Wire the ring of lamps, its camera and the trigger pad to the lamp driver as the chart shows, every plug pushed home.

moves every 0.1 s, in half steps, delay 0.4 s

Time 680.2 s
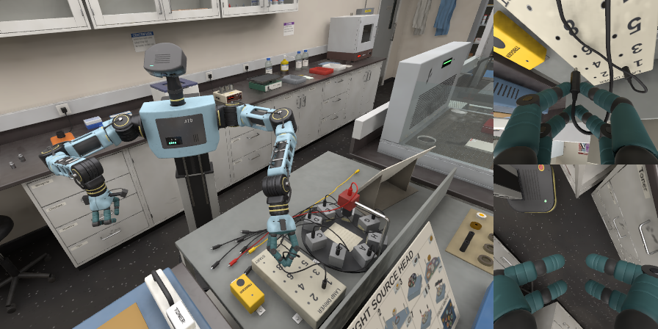C531 R370651415500600500518500402022t518481609i519519609m481519609r481481609e310608461 L521654369506577437600500510006t519510630i519488630m481495631r481505631e531591477

hold
hold
L499498503
hold
hold
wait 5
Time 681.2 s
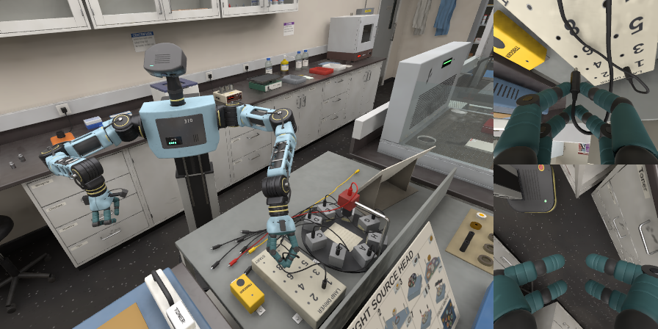C531 R370651415500600500518500402022t518481609i519519609m481519609r481481609e310608461 L521655369506577437600500510006t519510630i519488630m481495631r481505631e531591476

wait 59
L502516499499500503500
L503532497496500506500
L502542493496500506500
L502538493496500506500
L501530491
L502520493
L500512494
L500508494
L500506494
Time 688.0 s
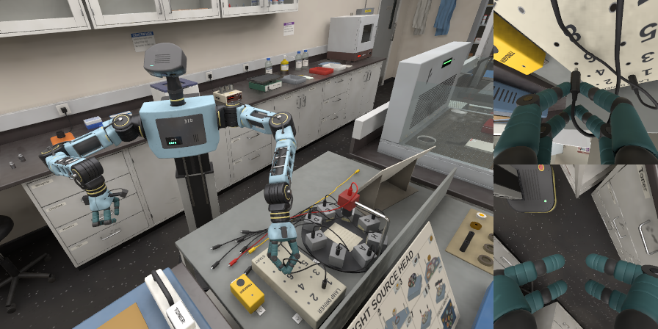C531 R370651415500600500518500402022t518481609i519519609m481519609r481481609e310608461 L521661367504576435599503510006t519510630i519488630m481495631r481505631e530595475

L500506494
L500504494
L500504494
L499506498
L501506502
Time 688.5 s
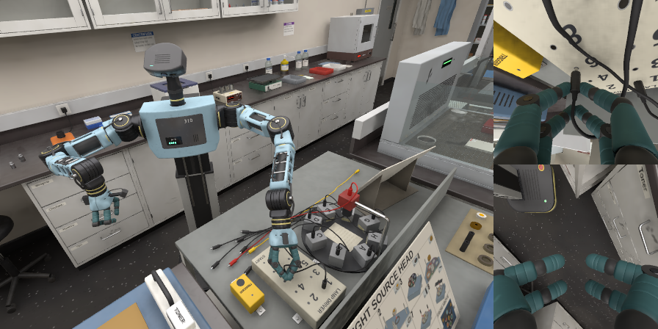C531 R370651415500600500518500402022t518481609i519519609m481519609r481481609e310608461 L521665365503576435599504509006t519510630i519488630m481495631r481505631e528598473

L499508504
L499510504
L500510506e496498495
L500510506
hold
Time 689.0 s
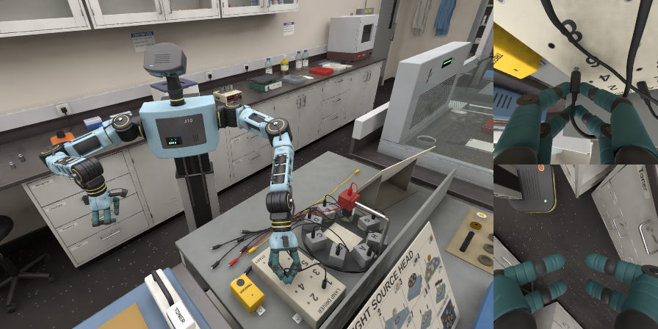C531 R370651415500600500518500402022t518481609i519519609m481519609r481481609e310608461 L521666364503576435599504510006t519510630i519488631m481495631r481505631e527599472

hold
hold
L501512502
L503516501
L503522501
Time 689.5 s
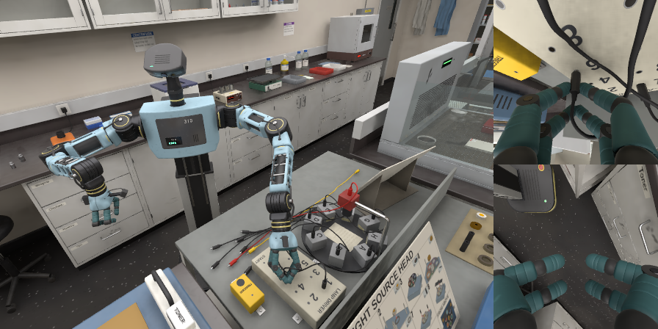C531 R370651415500600500518500402022t518481609i519519609m481519609r481481609e310609461 L521667364503576435599504510006t518510630i519488631m481495631r481505631e527598472

L502524499
L503522501500500500500
hold
L501510504
L499506504
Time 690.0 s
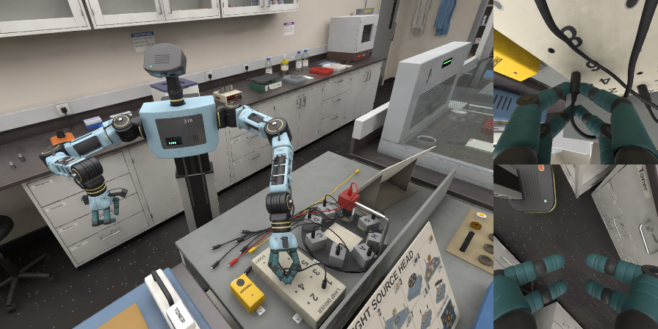C531 R370651415500600500518500402022t518481609i519519609m481519609r481481609e310609461 L521668364503576435599504510005t518510629i519488631m481495631r481505631e526599471

L499500504
L500496506
L500494506
hold
hold
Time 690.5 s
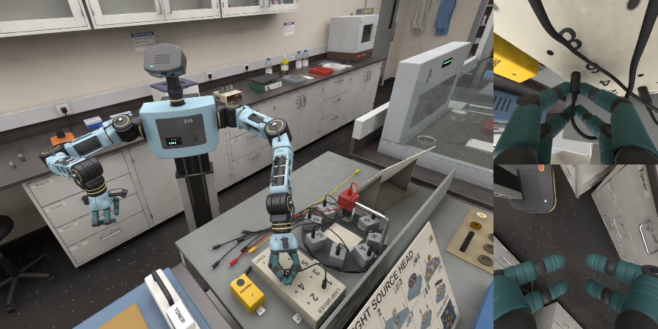C531 R370651415500600500518500402022t518481609i519519609m481519609r481481609e310609461 L521668364503576435599504510006t518510629i519488631m481495631r481505631e526599471

L499496504t500476486i500537474m500537469r500463469
L499498504t500484491i500528483m500527480r500473480
Lt500501499i500507496m500502495r500498495
Lt500512501i500490500m500483499r500517499
Lt500514502i500487501m500481501r500519501
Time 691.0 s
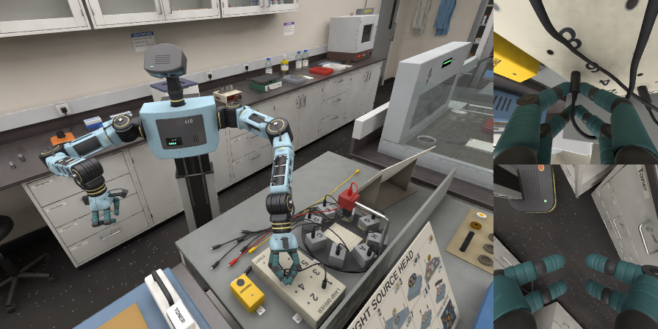C531 R370651415500600500518500402022t518481609i519519609m481519609r481481609e310609461 L521668364503576435599504509006t519510629i519488631m481495631r481505631e527599472

Lt500512502i500486501
L501498508t500505501i500493501r500510501
L500498513i500498500r500506500
L501498521t500499500r500505500
L500500530
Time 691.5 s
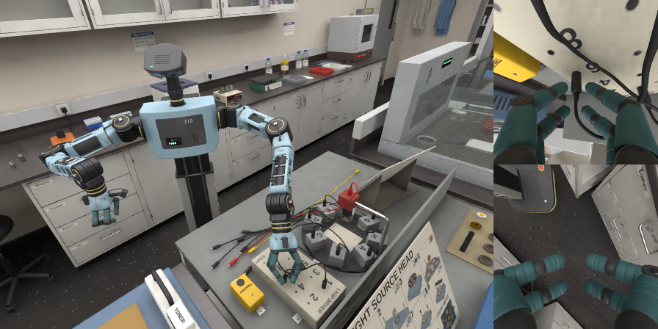C531 R370651415500600500518500402022t518481609i519519609m481519609r481481609e310609461 L521668364503576435599504510030t519524631i519478631m481479631r481520631e527599472

L499498540r500502500
L497496547r500499500
L498496556r500498500
L496494563r500497500
L497490565r500498500e534486545
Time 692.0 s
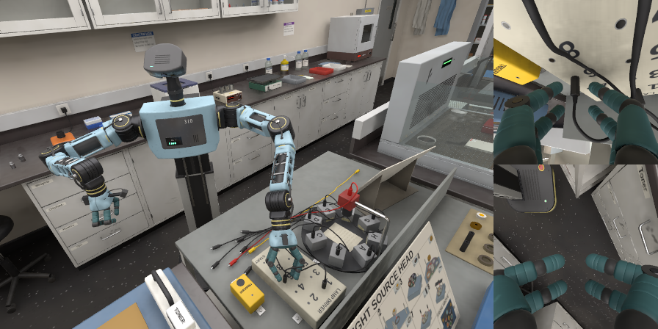C531 R370651415500600500518500402022t518481609i519519609m481519609r481481609e310609461 L521668368504576435599504510033t519524631i519475631m481476631r481527631e529597474

L496488563e529484543
L498490543
hold
hold
hold
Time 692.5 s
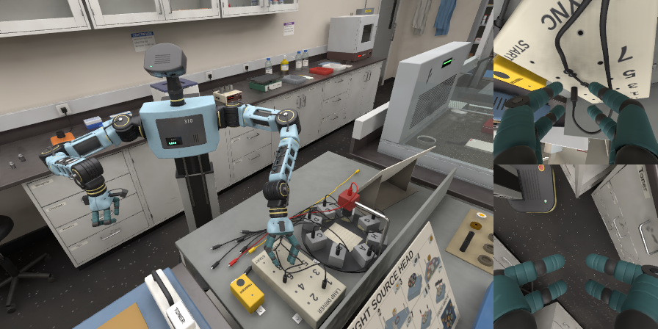C531 R370651415500600500518500402022t518481609i519519609m481519609r481481609e310608461 L521666381504575434599504510033t519524631i519475631m481476631r481524631e537594484

hold
hold
hold
L499498504
L499498504
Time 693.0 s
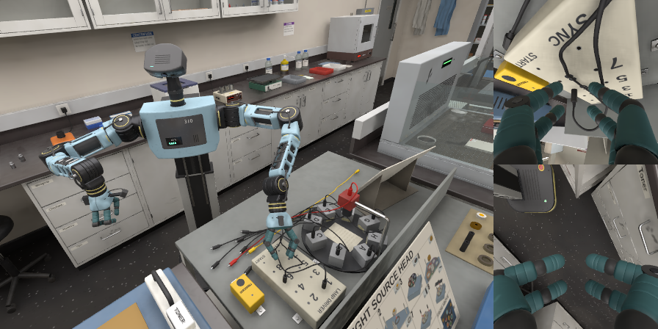C531 R370651415500600500518500402022t518481609i519519609m481519609r481481609e310609461 L520665384503576435599504510033t519524631i519475631m481476631r481524631e540593487

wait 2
R504498499500484500500 L499484509t500496500i500505500m500504500r500496500
R508498497500470500500 L499468515t500494498i500508498m500509497r500491498
R509500497500458500500 L499448522t500497500i500504500m500503500r500497500
R509500497500456500500 L499434528t500494498i500509497m500509497r500491497
R511500496500456500500 L498422532t500500501i500499501m500498501r500501501
R511498494498456501500 L491420537500502500500r500502501
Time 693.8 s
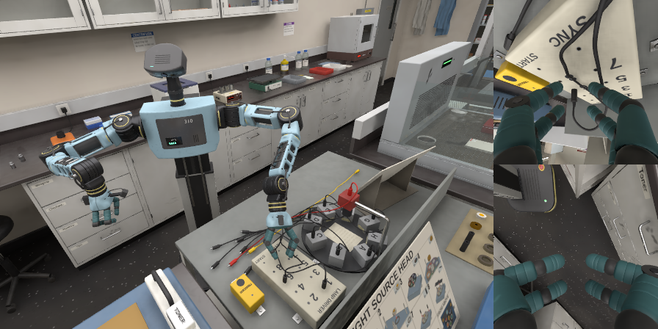C531 R370651415500600500521500402022t518481609i519519609m481519609r481481609e310609461 L520665385503576435599504510031t519523631i519476631m481477631r481523631e540593488

R511498494498456501500 L461440541500510500500
R511498496500456500500 L424464543502520499500t500501500e505486515
R511500496500458500500 L399482545501526497500e498486501
R511500496500458500500 L388488544501528497500e496486493
R513500496500456500500 L388490544501528497500e494490489
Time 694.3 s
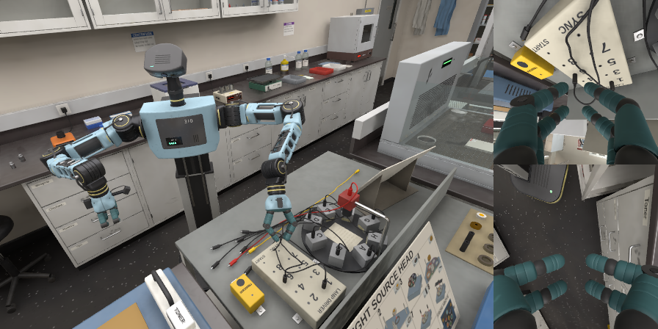C531 R373651413500600500552500415022t518481609i519519609m481519609r481481609e312610458 L520650391503575434599504509021t519519631i519482630m481482630r481518631e544589497

R514498497500456500500 L389490546502528499500e490488482
R515498499500456500500 L389490546502528499500
R515498499497458499500 L389488546502528499500
R515500499497458499500 L389490546502528499500
R514500497500456500500 L390490548502530499500
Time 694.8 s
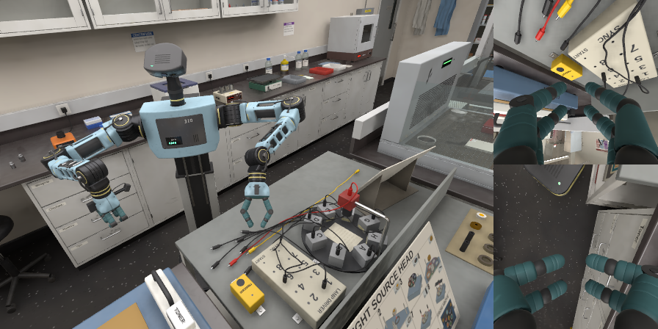C531 R376651412500600500578500437022t518481609i519519609m481519609r481481609e315610456 L499645400493576435600502492023t519520631i519480631m481480631r481520631e544586498

R515498499500456500500 L390490548502530499500
R515498499500456500500 L390490548502528499500e468474456
R515498501500458500500 L389490546502528499500e460474450
R515500501500458500500 L396490543502526499500
R516500503500456500500 L431492532500518500500
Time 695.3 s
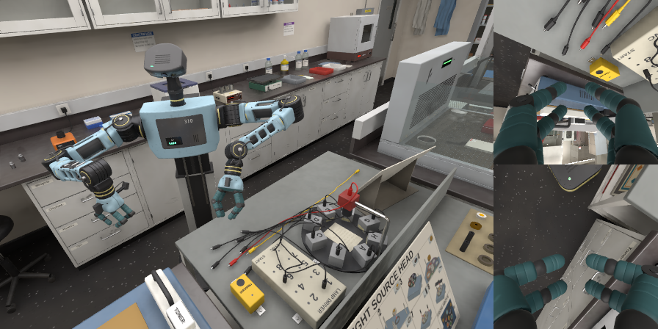C531 R379651411500600500595500468022t518481609i519519609m481519609r481481609e317611454 L473642410480577439596501471023t519520631i519480631m481480631r481520631e541583492

R516500503500456500500 L468496517500510500500
R516498503500456500500
R518498502500458500500 L501500504
R516498503500458500500
R514498504500456500500e509494490
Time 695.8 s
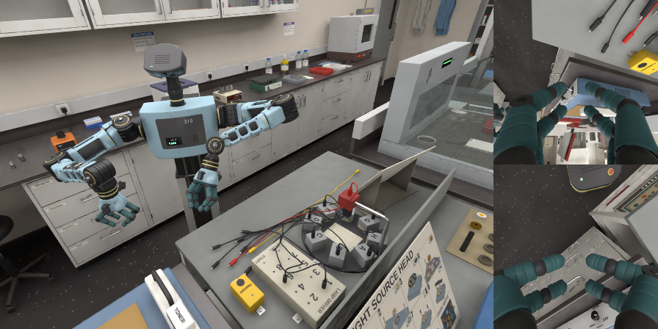C531 R382651411500600500600500502022t518481609i519519609m481519609r481481609e320612451 L450640419470578445588500452023t519520631i519480631m481480631r481520631e533578482

R515498506497456499500
R515500506499456498500
R515500506500458500500
R515500506500458500500
R515500506500456500500
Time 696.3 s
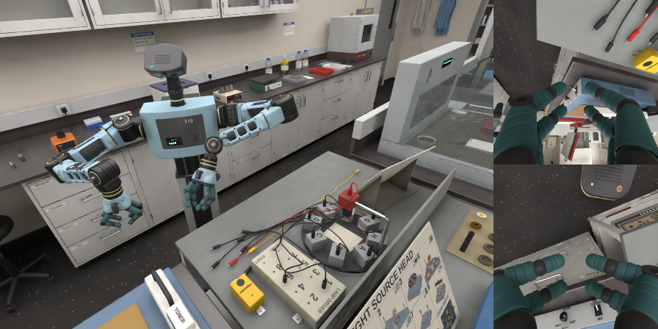C531 R386651411500600501593500536022t518481609i519519609m481519609r481481609e322612449 L449640419469578445587500451023t519520631i519480631m481480631r481520631e533578482

R515502506500456500500
R513504508500456500500
R513506508500458500500
R511506509500458500500
R511506507500458500500
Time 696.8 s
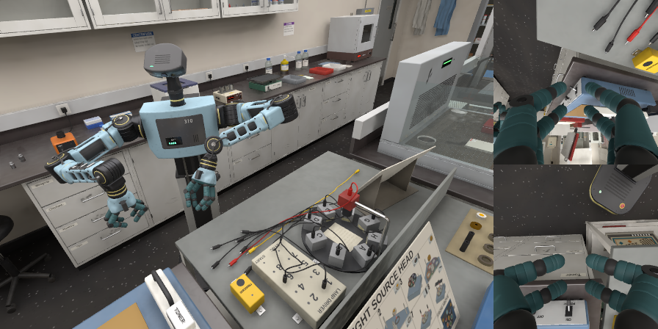C531 R389651412500600500575500566022t518481609i519519609m481519609r481481609e324612448 L449640419469578445587500451023t519520631i519480631m481480631r481520631e533578482

R511506507499456498500
R511506509499456498500
R511506509498456501500
R511506509498456501500
R510506509500456500500
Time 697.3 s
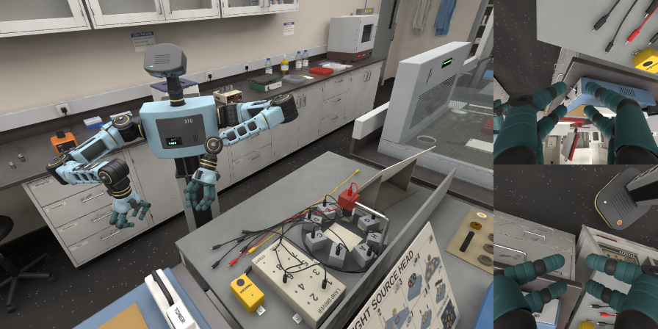C531 R392652413500600501549500587022t518481609i519519609m481519609r481481609e325612447 L449640419469578445587500451023t519520631i519480631m481480631r481520631e533578482

R510508509500458500500
R510508509500458500500
R508506510500458500500
R507506508500456500500
R507506508500458500500
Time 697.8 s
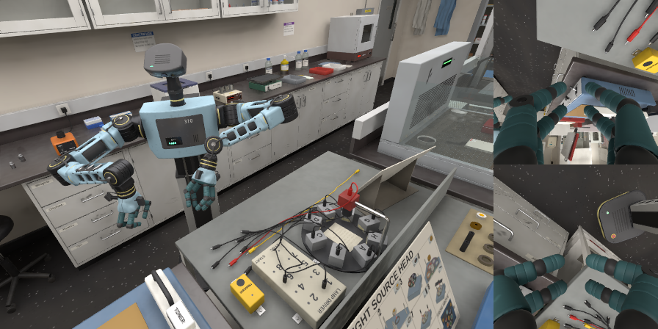C531 R394654414500600500515500599022t518481609i519519609m481519609r481481609e326613446 L449640419469578445587500451023t519520631i519480631m481480631r481520631e533578482

R504504507500472500500
hold
hold
hold
hold
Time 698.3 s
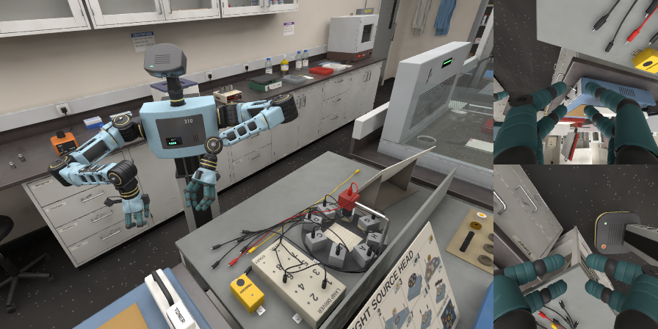C531 R396656416500600500481500598022t518481609i519519609m481519609r481481609e327613446 L449640419469578445587500451023t519520631i519480631m481480631r481520631e533578482

hold
hold
R498500501
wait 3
B500501501
B498508508
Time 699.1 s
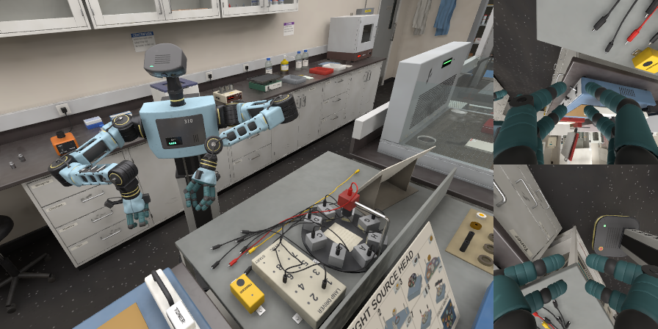C531 R396656416500600500476500597022t518481609i519519609m481519609r481481609e327613446 L449640419469578445587500451023t519520631i519480631m481480631r481520631e533578482

B495521520
B491535533
B487546543
B485552549
B486552549
B487548545
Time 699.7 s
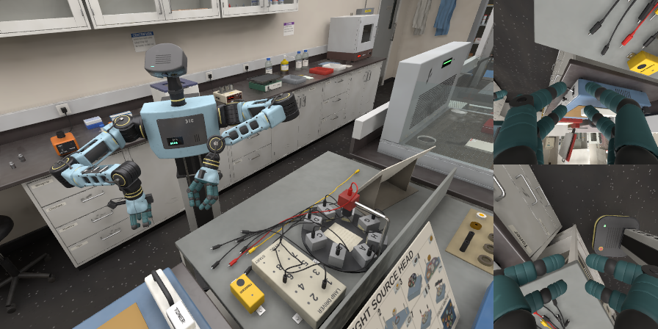C531 R401657416501600501473500596022t518481609i519519609m481519609r481481609e333614445 L454640421471578445588500453023t519520631i519480631m481480631r481520631e538578487

B489539537
B493526525
B497511511
hold
hold
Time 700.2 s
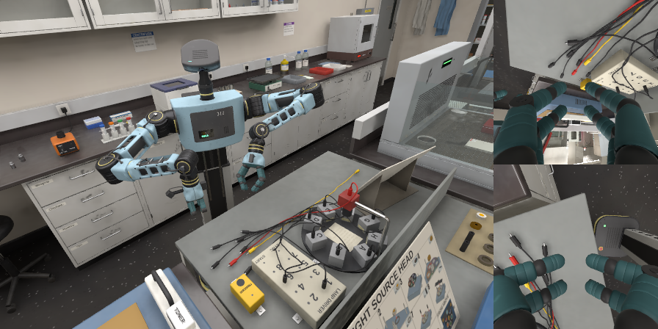C531 R449656430499600500457500590022t518481609i519519609m481519609r481481609e373613445 L500640444480578440595501469023t519520631i519480631m481480631r481520631e568578521

hold
hold
hold
hold
hold
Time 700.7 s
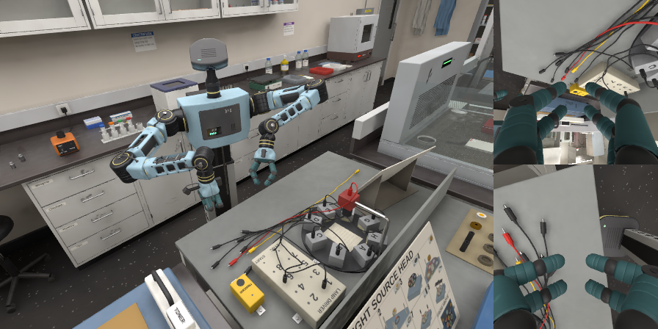C531 R458657433500600500453500588022t518481609i519519609m481519609r481481609e383613446 L508640450483578440596500474023t519520631i519480631m481480631r481520631e574578531

hold
hold
hold
hold
R514526480 L526500521
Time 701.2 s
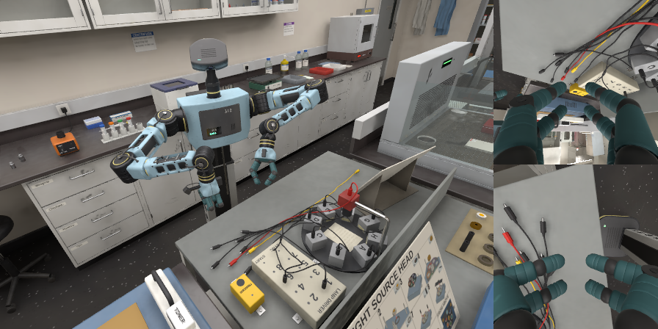C531 R458656434500600500453500588022t518481609i519519609m481519609r481481609e384613446 L509640450483578439597500474023t519520631i519480631m481480631r481520631e574578531

R530554458 L548502535
R542572444 L544502530
R545576440498498501500 L523500518
R543576439497498499500
R537572441
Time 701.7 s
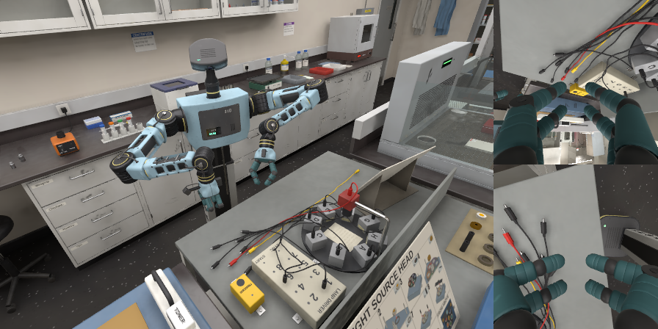C531 R459658433500600500453500588022t518481609i519519609m481519609r481481609e384614446 L510640451483578439596500474023t519520631i519480631m481480631r481520631e575578533

R523548461
R511522482
L499498503
R499500503
hold
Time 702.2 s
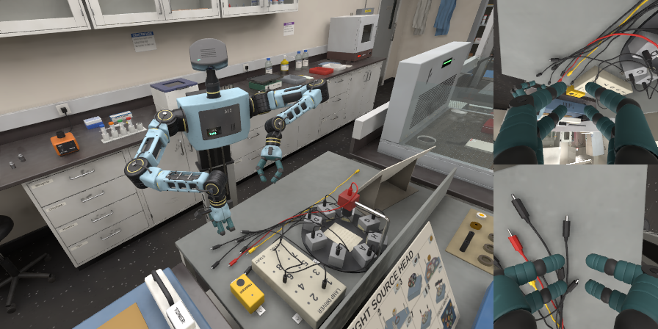C531 R469674419499600501452498588022t518481609i519519609m481519609r481481609e397620444 L515641455483578439596500474023t519520631i519480631m481480631r481520631e578580540

hold
hold
L500500500
hold
hold
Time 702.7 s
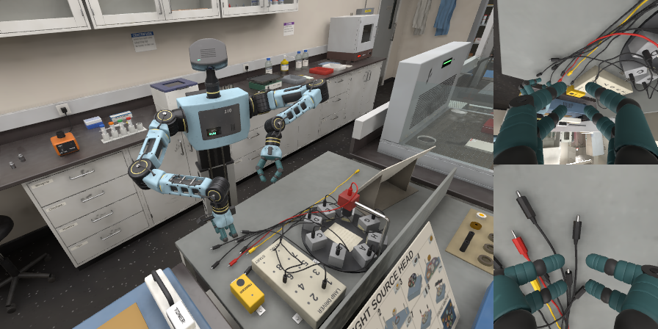C531 R470677417500600500452500588022t518481609i519519609m481519609r481481609e399621444 L515641455483578439596500474023t519520631i519480631m481480631r481520631e578580540

hold
R499490498500514500500
R499482496500530500500
R498476494500542500500
R496476493500544500500
R496476493500544500500
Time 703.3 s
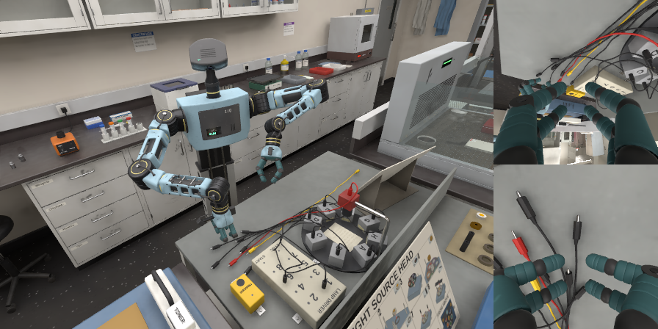C531 R470677417500600500453500588022t518481609i519519609m481519609r481481609e399621444 L515641454483578439596500474023t519520631i519480631m481480631r481520631e578580540

R496476493500544500500
R496476493498544501500
R496476493498544501500
R494476494500544500500
R493476492500544500500
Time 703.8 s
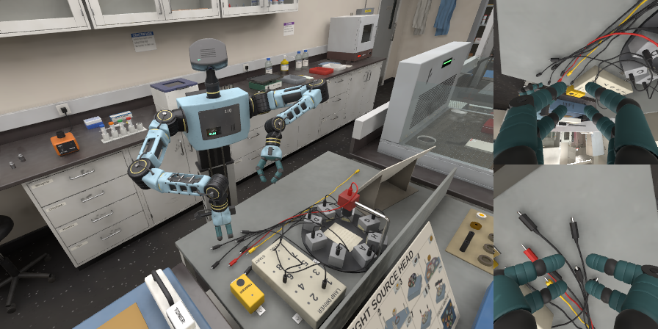C531 R470673415500600500479500598022t518481609i519519609m481519609r481481609e399620444 L515641454483578439596500474023t519520631i519480631m481480631r481520631e578580540

R493474492500544500500
R493474492500542500500
R492476494500542500500
R492478494500544500500e501488496
R492480494500544500500
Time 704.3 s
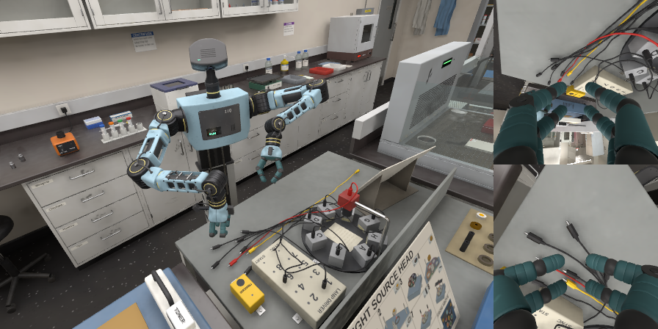C531 R469668413500600500515500599022t518481609i519519609m481519609r481481609e399619444 L515641454483578439596500474023t519520631i519480631m481480631r481520631e578580540

R491484492500544500500
R489488493500544500500
R489494493500544500500
R488496496500544500500
R488498496500542500500
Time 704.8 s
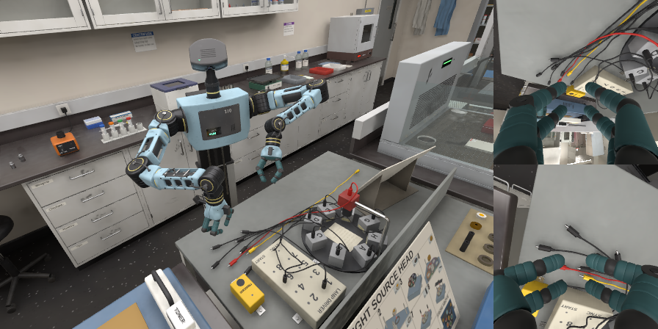C531 R467662411500600500550500586022t518481609i519519609m481519609r481481609e398617443 L515641454483578439596500474023t519520631i519480631m481480631r481520631e578580540

R489500498500542500500
R488500496500544500500
R488498496500544500500
R488498496500544500500
R489500498500544500500
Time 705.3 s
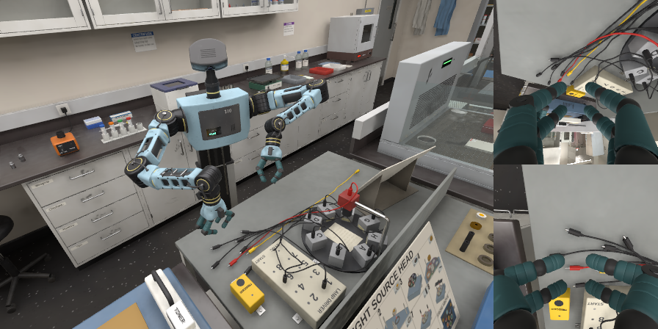C531 R465661409500600500575500566022t518481609i519519609m481519609r481481609e397617443 L515641454483578439596500474023t519520631i519480631m481480631r481520631e578580540

R489500499500544500500
R487498500500544500500
R487498500500542500500
R487500498500542500500
R487502498500544500500
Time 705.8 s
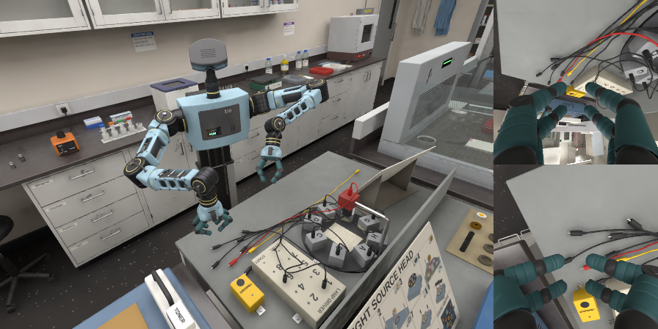C531 R462661408500600500593500537022t518481609i519519609m481519609r481481609e396618444 L515641454483578439596500474023t519520631i519480631m481480631r481520631e578580540

R487506500500544500500
R488510502500544500500
R488514502500544500500
R488516502500544500500
R486520503500542500500
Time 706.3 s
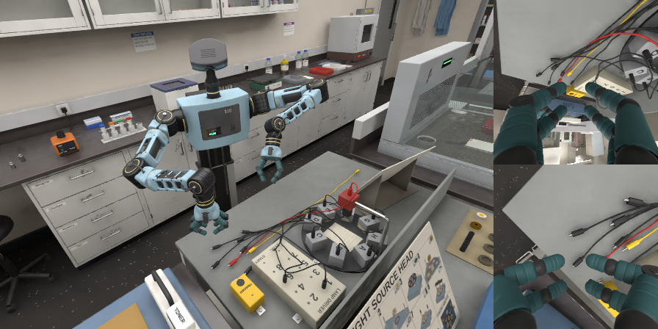C531 R460661407500600500600500503022t518481609i519519609m481519609r481481609e394619445 L515641454483578439596500474023t519520631i519480631m481480631r481520631e578580540

R486522503500542500500
R489522504500544500500e493506504
R489522504498544501500
R489522504498544501500
R489522504500544500500
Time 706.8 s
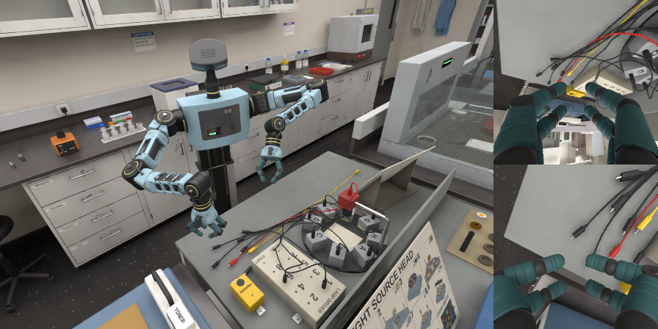C531 R457665407500600501595500468022t518481609i519519609m481519609r481481609e392622446 L515641454483578439596500474023t519520631i519480631m481480631r481520631e578580540

R489522506500544500500
R489522506500544500500
R489522506500542500500
R491522505500542500500
R492522507500544500500
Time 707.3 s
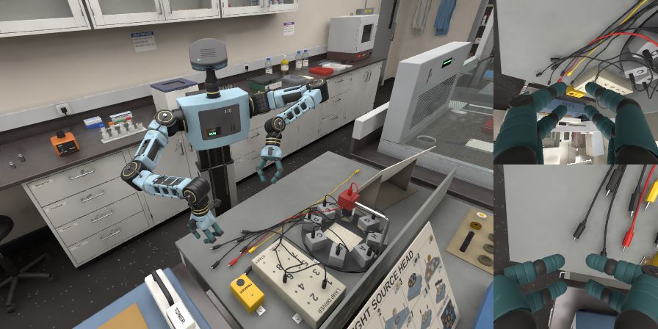C531 R455670407500600500578500438022t518481609i519519609m481519609r481481609e390624447 L515641454483578439596500474023t519520631i519480631m481480631r481520631e578580540

R492520507500542500500
R494514506500528500500
hold
hold
hold
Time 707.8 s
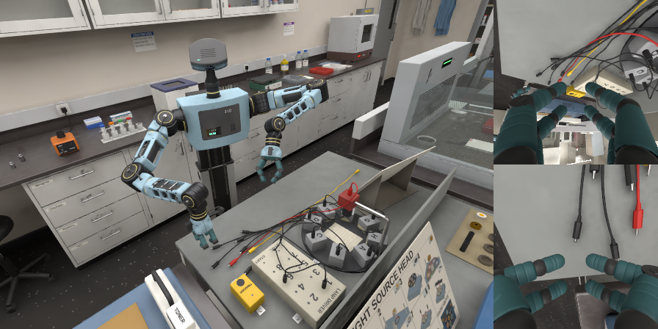C531 R452676408500600501549501413022t518481609i519519609m481519609r481481609e388628450 L515641454483578439596500474023t519520631i519480631m481480631r481520631e578580540

R511518507498500501500
R521536512
R523546513497502499500
R518544511
R511536509
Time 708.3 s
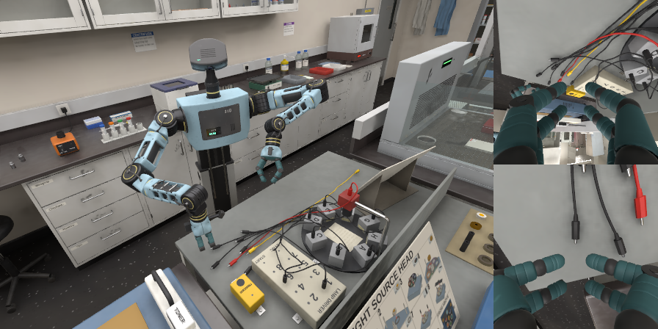C531 R452677408500600501541501409022t518481609i519519609m481519609r481481609e388628450 L515641454483578439596500474023t519520631i519480631m481480631r481520631e578580540

R506532506
R501526504
R501522502
R501516502
R499514503
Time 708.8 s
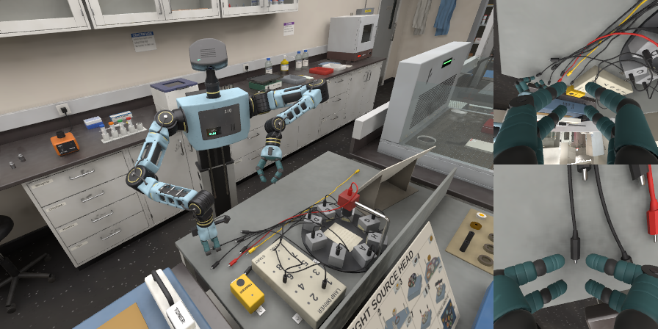C531 R456687410500600500540500409022t518481609i519519609m481519609r481481609e391632452 L515641454483578439596500474023t519520631i519480631m481480631r481520631e578580540

hold
hold
Rr500499501
Rt500500501
Ri500501501
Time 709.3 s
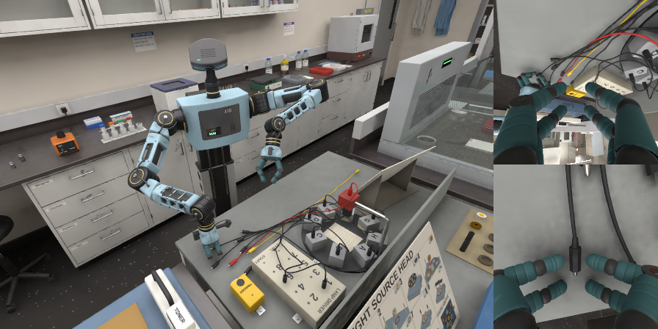C531 R456691410500600500540500409022t518481609i519519609m481519609r481482609e392633452 L515641454483578439596500474023t519520631i519480631m481480631r481520631e578580540

Rt500504501i500496501m500496501r500504501
hold
Rt500505500i500495500m500495500r500505500
Rt500505500i500495500m500495500r500505500
Rt500505500i500495500m500495500r500505500
Rt500499500i500501500m500495500r500504500
R499504503i500501500m500495500r500505500
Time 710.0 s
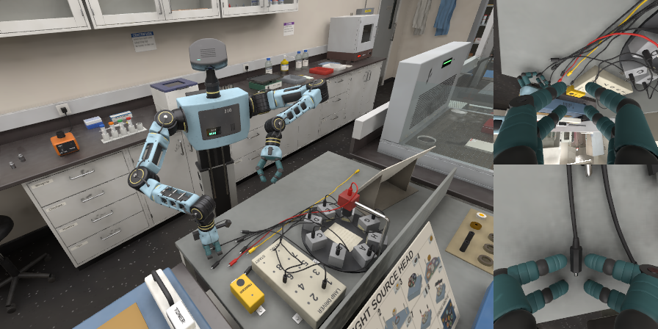C531 R456691411500600499540499409016t518484609i519516609m481516609r481484609e392633452 L515641455483578439596500474023t519520631i519480631m481480631r481520631e578580539

Rm500495500r500505500
Rm500496501r500504501
Rt500501500i500498499m500499499r500501499
Rt500504498i500493496m500495496r500504496
Rt500507495i500489492m500491492r500509492
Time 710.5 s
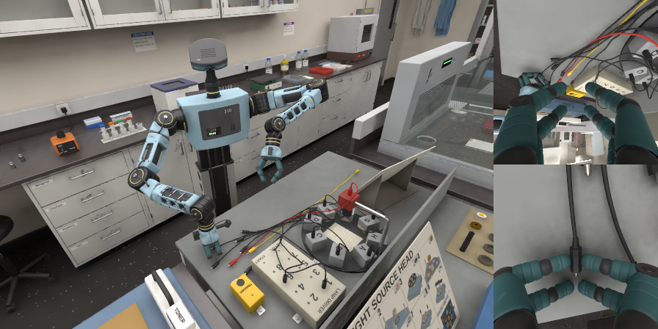C531 R456692410501600499540499409011t518487608i519514609m481509609r481491608e392634452 L515641454483578439596500474023t519520631i519480631m481480631r481520631e578580539

Rt500507496i500489493m500490492r500510492
Rt500507496
hold
hold
R499490503
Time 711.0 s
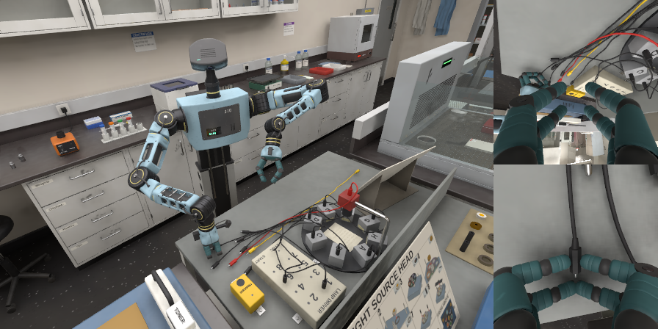C531 R456692411500600500540499409008t518488607i519512607m481506607r481494607e392634452 L515641454483578439596500474023t519520631i519480631m481480631r481520631e578580540

R499480503
R496476512500508500500
R493480523500516500500
R488486538500526500500
R486492547500534500500e472500510
R485496556500538500500e471504514
R487498561500540500500e472506516
